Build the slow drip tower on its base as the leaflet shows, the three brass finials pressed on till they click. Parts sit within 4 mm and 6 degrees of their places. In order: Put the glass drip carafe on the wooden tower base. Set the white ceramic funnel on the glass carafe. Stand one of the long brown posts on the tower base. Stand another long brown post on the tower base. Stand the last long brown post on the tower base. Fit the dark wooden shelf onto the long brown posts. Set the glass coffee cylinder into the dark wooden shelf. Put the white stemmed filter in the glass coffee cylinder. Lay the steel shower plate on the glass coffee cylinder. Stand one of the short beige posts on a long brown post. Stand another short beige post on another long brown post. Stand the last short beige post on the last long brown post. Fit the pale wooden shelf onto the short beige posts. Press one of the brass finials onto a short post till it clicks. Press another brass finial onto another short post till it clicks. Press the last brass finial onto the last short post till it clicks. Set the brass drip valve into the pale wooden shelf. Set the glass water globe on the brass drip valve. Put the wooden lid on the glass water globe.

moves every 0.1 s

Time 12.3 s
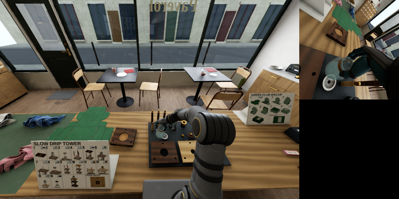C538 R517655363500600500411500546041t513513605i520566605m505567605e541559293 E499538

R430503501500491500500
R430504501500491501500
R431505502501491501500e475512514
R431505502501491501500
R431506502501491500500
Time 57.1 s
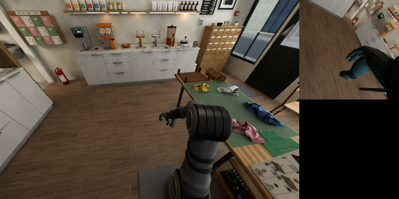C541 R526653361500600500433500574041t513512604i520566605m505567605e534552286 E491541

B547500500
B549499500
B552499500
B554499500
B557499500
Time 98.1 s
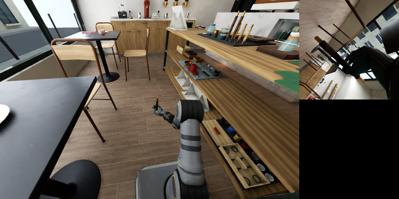C541 R515641391491501600400498491013t513527604i520552605m506552605e535569312 E491541

R502492503503498498500
hold
hold
R500499500
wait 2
R500499500
R500496500e501496500
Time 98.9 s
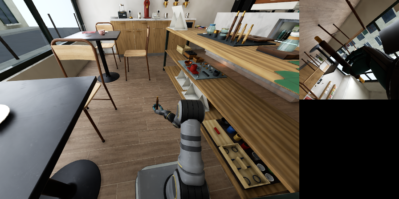C541 R515640392490500599401500490013t513527604i520552605m506552605e535569311 E491541

R500491500e501491500
R500485500e500486500
R500480500e500481500
R500476500e500476499
R500471500e500472498
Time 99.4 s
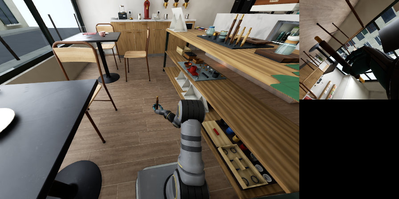C541 R515639392490500599401500490013t513527604i520552605m506552605e536568311 E491541

R500468500e500470497
R500469500e500471498
R500472500e500472499
R501473500e500474500
R501473500e500474500
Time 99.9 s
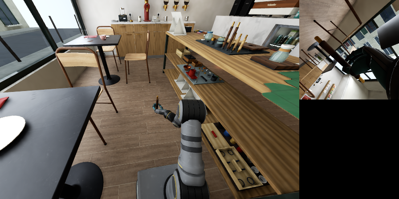C541 R515638392490500599401500490013t513527604i520552605m506552605e536568310 E491541

R500474500e500474501
R500473500e500473501
R500472500e500472501
R500471501e500471500
R500470501e500471499
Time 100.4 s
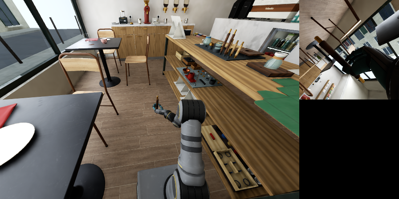C541 R515638392490500599401500490013t513527604i520552605m506552605e536568310 E491541

R500472500e500472500
R500471500t502512496m499493497e500472500
R500471500e500472500
R500472500e500472500
R501472500e500472500
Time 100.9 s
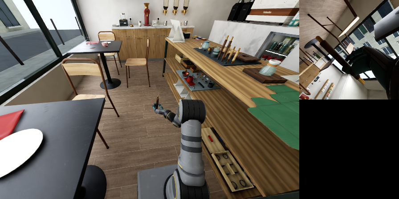C541 R515638392490500599401500490013t513527604i520552605m505552605e536567310 E491541

R501472500e500472500
R501472500e500472500
R500472500e500473500
R500473500e500473500
R500473500e500473500
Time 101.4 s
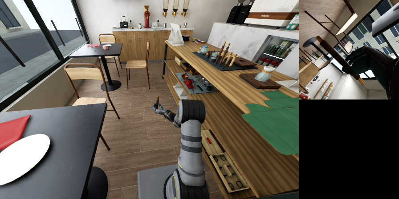C541 R515638392490500599401500490013t514527604i520552605m505552605e536568310 E491541

R500473500e500473500
R500473500e500474500
R500474500e500474500
R500474500e500474501
R500475500e500474502
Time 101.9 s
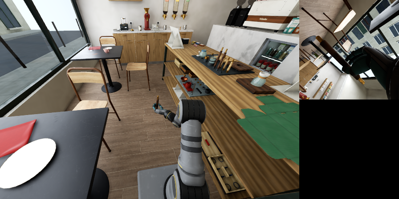C541 R515638392490500599401500490013t514527604i520552605m505552605e536568310 E491541

R500478500e500476504
R500482500e500481503
R500487500e500486502
Rt500512496m500495498
hold
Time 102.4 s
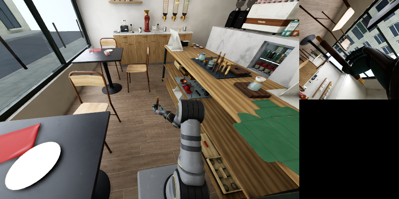C541 R515640392490500599401500490013t513527604i520552605m505552605e536569311 E491541

hold
hold
R501498501
R501495501e500496500
R501491500e500491500
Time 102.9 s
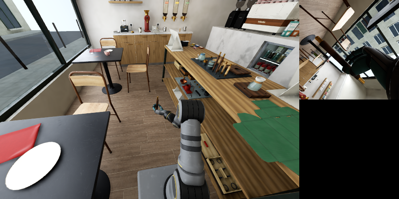C541 R515640392490500599401500490013t513527604i520552605m505552605e536569311 E491541

R500486500e500486500
R500481500e500481500
R500476500e500476499
R500470500e500472498
R500466500e500469496
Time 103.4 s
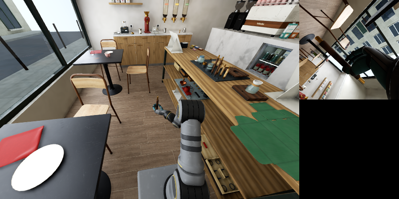C541 R515640392490500599401500490013t513527604i520552605m505552605e536568311 E491541

R500468500e500470497
R500471500e500472499
R501473500e500473500
R501473500e500473500
R501472500e500473500
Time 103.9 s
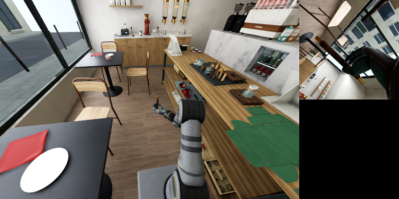C541 R515638392490500599401500490013t513527604i520552605m505552605e536568310 E491541

R500471500e500472499
R500472500e500473500
R500474500e500474501
R500473500e500473500
R500473501e500473500
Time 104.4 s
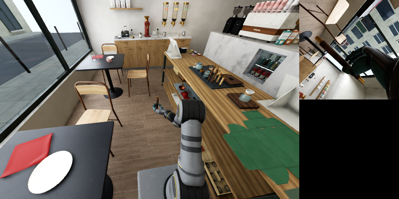C541 R515638392490500599401500490013t513527604i520552605m505552605e536568310 E491541

R500471500e500472499
R500473500e500473500
R501474500e500474501
R501473500e500473500
R501472501e500473500
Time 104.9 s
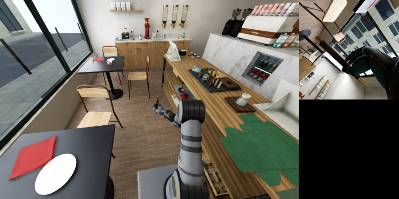C541 R515638392490500599401500490013t513527604i520552605m505552605e536568310 E491541

R500473500e500473500
R500473500e500473500
R500474500e500474500
R500474500e500474500
R500473500e500474500
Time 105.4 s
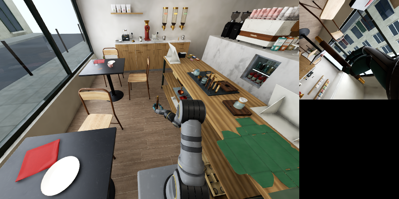C541 R515638392490500599401500490013t513527604i520552605m505552605e536568310 E491541

R500473500e500473500
R500473500e500473500
R501473500e500473500
R501473501e500474500
R501475501e500475501
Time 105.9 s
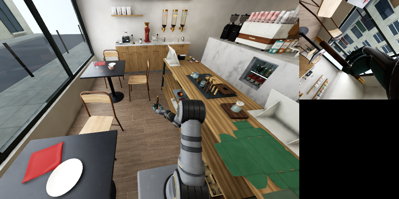C541 R515638392490500599401500490013t513527604i520552605m505552605e536568310 E491541

R500479500e500478504
R500485500e500483504
R500491500
hold
hold
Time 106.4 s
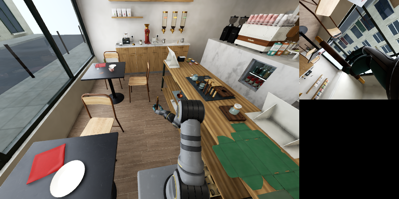C541 R515640392490500599401500490013t513527604i520552605m505552605e536569311 E491541

hold
hold
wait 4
B503501497
B511503487
B522505473
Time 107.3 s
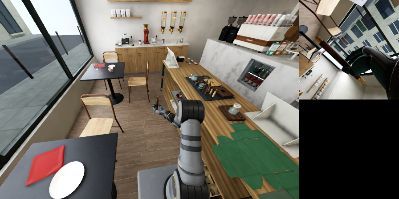C541 R515640392490499599401500490013t513527604i520552605m505552605e535569312 E491541

Rt499512497m500494498 B533507459
B542509447
B550510437
B556510430
B560511426
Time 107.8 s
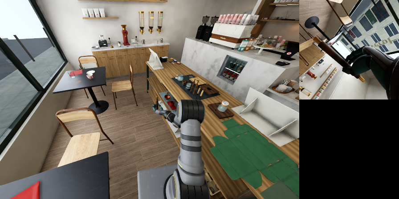C541 R515640392490500599401500490013t511526604i520552605m505552605e536569312 E491541

B560511425
Rt502512496 B559511427
B555511432
B548510440
B539508450
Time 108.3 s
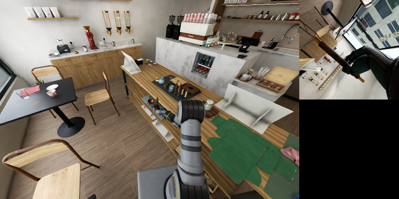C541 R515640392490500599401500490013t512526604i520552605m505552605e536569310 E491541

B530506463
B519504477
B508502490
B503503493
B504505487
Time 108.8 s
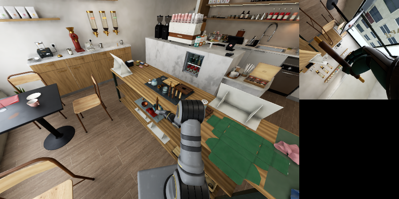C541 R515640392490500599401500490013t512526604i520552605m505552605e535569311 E491541

B509509478
B513512469
B517515460
B520518451
B523521443
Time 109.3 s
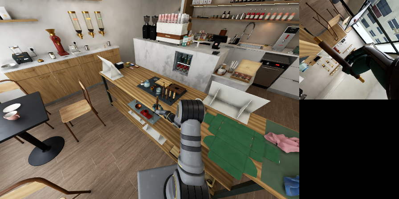C541 R515640392490500599401500490013t512526604i520552605m505552605e535569312 E491541

B526523437
B529525432
B531527426
B533528422
B534529419
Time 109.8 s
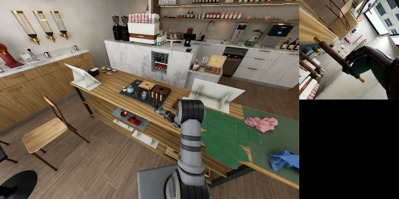C541 R515640392490500599401500490013t512526604i520552605m505552605e536569312 E491541

B535530418
B535530417
B535530417
B535529418
B534528421
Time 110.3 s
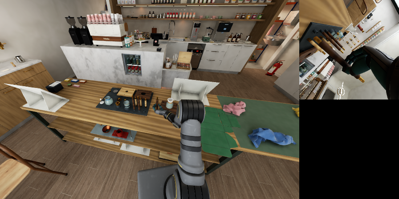C541 R515640392490500599401500490013t512526604i520552605m505552605e536569311 E491541

Rt502512496m499493497 B532527424
B530526428
B528524434
B525522441
B522519448
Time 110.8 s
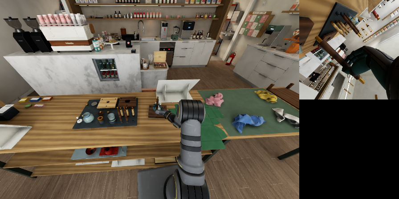C541 R515640392490500599401500490013t513526604i520552605m505552605e536569311 E491541

B518517455
B515514463
B511510472
B507507482
B503504491
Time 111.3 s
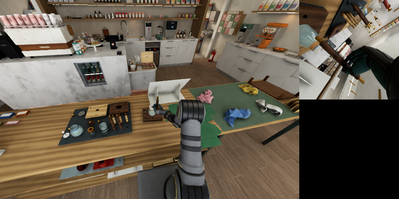C541 R515640392490500599401500490013t513526604i520552605m505552605e536569311 E491541

hold
hold
hold
hold
R496502501
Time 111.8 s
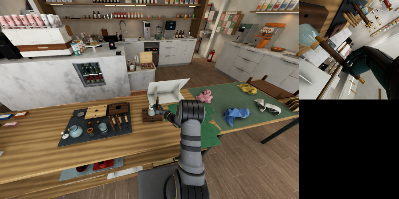C541 R515640392490500599401500490013t513526604i520552605m505552605e536569311 E491541

R491507501500499500500
R485518501500498500500
R482529502499497499500
R483533502499497499500
R486531501499497499500
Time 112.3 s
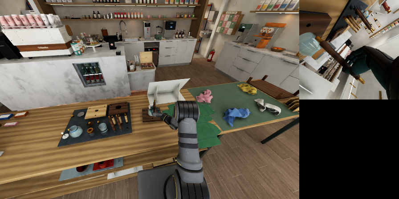C541 R509649393486500599401501486013t513526604i520552605m505552605e534574316 E491541

R491525500
R494518500
R497510500500499500500
R499504500
hold
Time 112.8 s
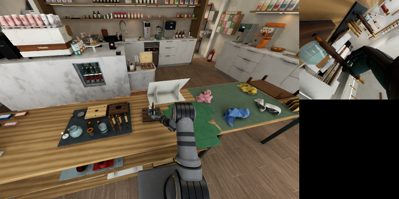C541 R506655393485501599401501485013t513526604i520552605m505552605e534580320 E491541

hold
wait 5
R500501501
R500502501
R500504501
R500505501
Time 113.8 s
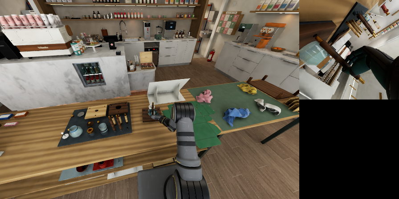C541 R506656393485501599401501485013t513526604i520552605m505552605e534580320 E491541

R500506501
R500507500
R501506500t500513496m500495497
R501506500
R501506500
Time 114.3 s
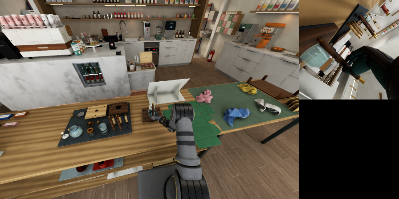C541 R506659393484501599401501484013t513526604i520552605m505552604e534583321 E491541

R500506500
R500506500
R500506500
R501505500
hold
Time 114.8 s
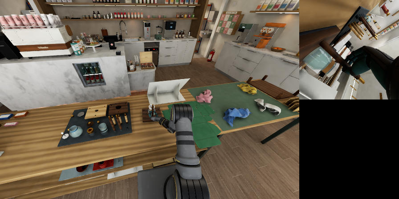C541 R506661393485501599401501485013t513526604i520552605m505552604e534585322 E491541

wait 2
R500500500t500509498i500495499m500496499
Rt500503500i500498500m500499500
Rt500499500i500501500m500501500
Rt500499500
Rt500499499i500502499m500502499
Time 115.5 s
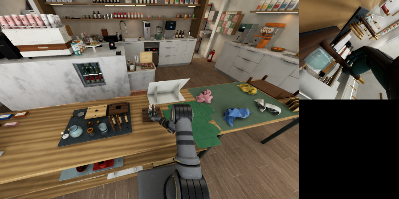C541 R506662393485501599401501485017t512524605i520553606m505553604e534585322 E491541

Rt500498500i500502500m500503500
Rt500494500i500507500m500506500
Rt500495500m500505501
hold
hold
Rm500501500
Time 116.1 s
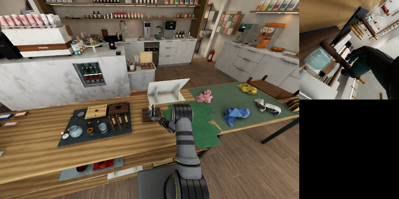C541 R506662393485501599401501485029t512519604i520560605m505560605e534585322 E491541

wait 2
R501490500t500498500i500502500m500502500
R501480500
R500464500
R500453500
R500444500
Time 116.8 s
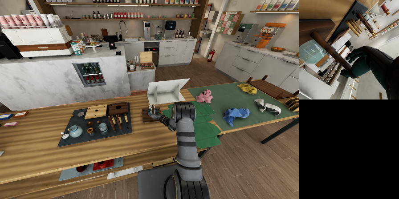C541 R506652393485501599401501485032t512517604i520562605m505562605e533577318 E491541

R500442500
R497450498497502502500
R492461497493504503500
R483473494488506504500
R475480491484507505500
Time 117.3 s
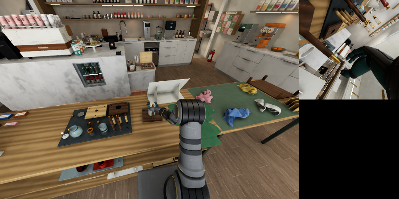C541 R504633392488507599401497488032t512517604i520562605m505562605e532563305 E491541

R469485488482508506500
R467488486480509506500
R467490486479510506500
R467492487479510506500
R467494487479510507500
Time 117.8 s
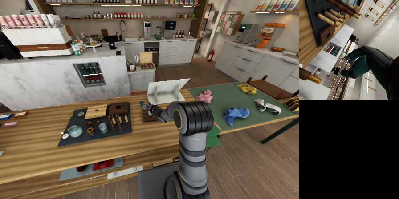C541 R491629387499533594401487504032t512517604i520562605m505562605e527555293 E491541

R468495488479510507500
R469495489479510507500
R470495489479510506500
R470496489479510506500
R470497489478510506500
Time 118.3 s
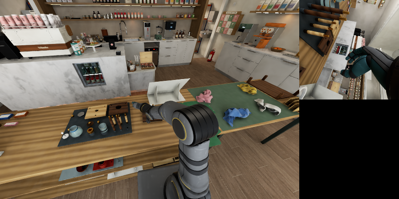C541 R478628382507560580404481523032t512517604i520562605m505562605e525552286 E491541

R470498490478510507500
R471498490479510507500
R471498490479510507500
R471499490479510506500
R470499490479510506500
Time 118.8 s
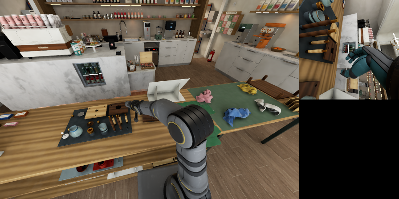C541 R466628378510582556411482542032t512517604i520562605m505562605e521552286 E491541

R470500490479510507500
R469501490479510507500
R469501490479510507500
R468503490479510507500
R468504490480510506500
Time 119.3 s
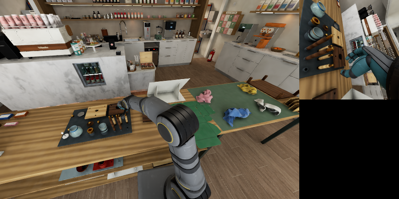C541 R453629373507596528420489559032t512517604i520562605m505562605e514555289 E491541

R470505490481509506500
R472506490483508506500
R478506492486506505500
R483506494490505504500
R489506496493503502500
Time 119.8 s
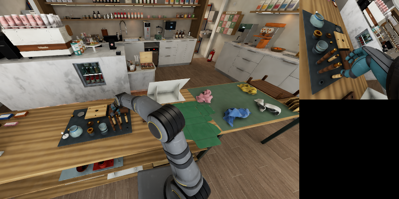C541 R441632368501600505428498569032t512517604i520562605m505562605e509559293 E491541

R494505498495502502500
R497504499497501501500
hold
hold
hold
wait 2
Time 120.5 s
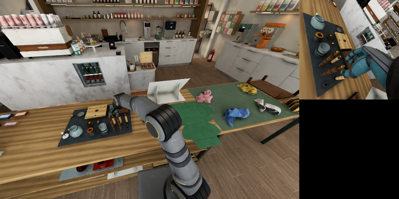C541 R439634367500600500429500571032t512517604i520562605m505562605e508561294 E491541

R502499501
hold
hold
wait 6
R501509500
R500519500
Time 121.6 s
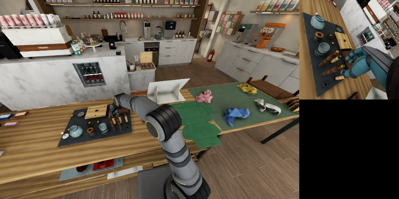C541 R439635368500600500429500571032t512517604i520562605m505562605e508561295 E491541

R500531500
R500536500
R501535500
R501529500
R501518500
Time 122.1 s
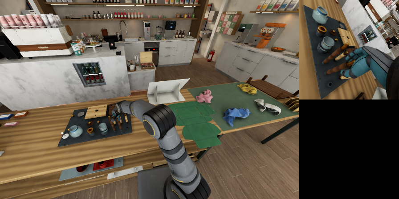C541 R439648368500600500429500571032t512517604i520562605m505562605e505564298 E491541

hold
hold
R501500500
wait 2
Rt501505500i500494500m500495500
Rt501511500i500488500m500489500
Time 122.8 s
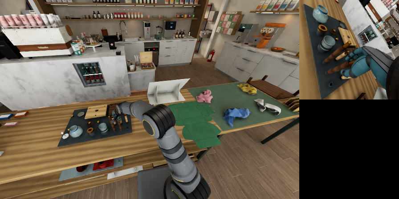C541 R439650368500600500429500571027t512520604i520559606m505559605e505565299 E491541

Rt501503500i499499500m500499500
Rt500507499i499497499m500497499
Rt500502500i500495500m500496500
Ri500495500m500496500
Rt500502500i500496500m500496500
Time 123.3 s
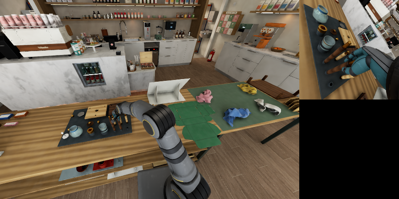C541 R439650368500600500429500571014t513525604i520552606m505553605e505565299 E491541

Ri500499499m500500499
Rt501508498i499497499m500498499
Rt501513496i499495498m500496498
Rm500495498
Rt500507498m500496499
hold
Ri499496499
hold
